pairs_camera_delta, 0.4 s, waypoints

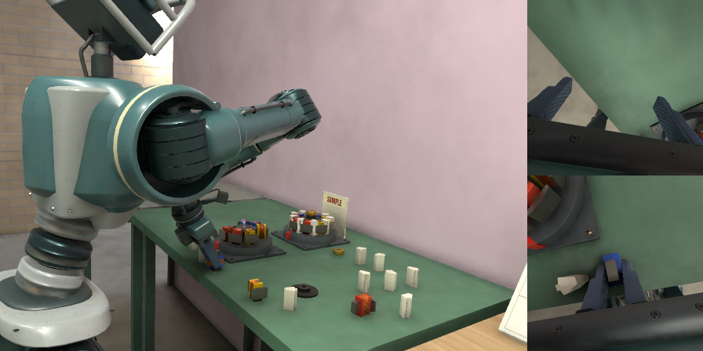R -118 199 1013, 35 85 39, 54 16 -83, 20. L -264 28 1349, -5 99 15, 97 8 -24, 110. Base. Camera 1206, 5 -99 -16

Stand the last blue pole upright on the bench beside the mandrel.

R: position x=+1 y=-17 z=-3 grip=-20 | base forward=+0 left=+0 turn_left=+0.0
